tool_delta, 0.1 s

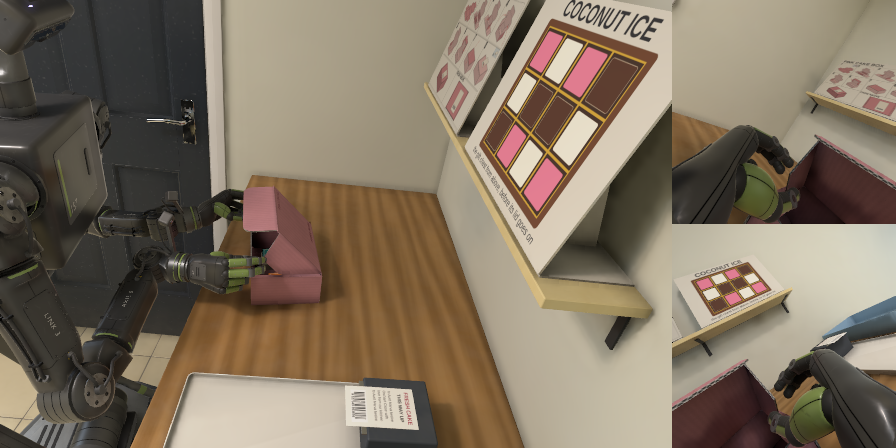R -112 590 798, 88 14 45, 47 -35 -81, 24, tips 15 27 124, 24 67 125, 6 66 125, -10 39 64, -22 39 57. L -149 587 1009, 98 13 -15, -19 36 -91, 24, tips 15 -27 124, 24 -67 126, 7 -66 125, -10 -40 65, -21 -39 59. Base. Camera 706, 5 51 86, 100 -10 0

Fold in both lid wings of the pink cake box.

R499509478500500500501t500500500i500500500m500500500r500501501l501500501 L498491478500500500499t500500500i500500500m500500500r500500500l500500500 B500500500
